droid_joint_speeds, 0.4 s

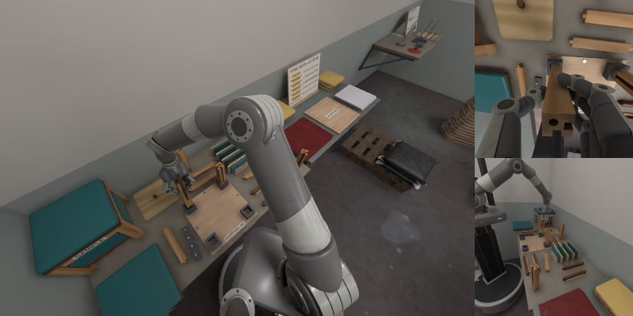R joints -45 47 33 91 -38 64 97, 246 546 233, -15 -5 -99, 85 -52 -10, 29, tips 0 -23 176, 30 14 175, 0 29 179, -30 14 175. Torso joints 863. Base. Head 19 55. Camera 9 180 962, 55 18 -82, 32 -95 0

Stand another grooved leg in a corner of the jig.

[-0.01, 0.09, -0.01, -0.04, 0.03, -0.04, 0.01, 0.91, 0.000, 0.000, 0.000, 0.000, 0.000, 0.000, 0.000, 0.000, 0.000, 0.000, 0.000, 0.000, 0.000, 0.000, 0.000, 0.000, 0.00, 0.00]
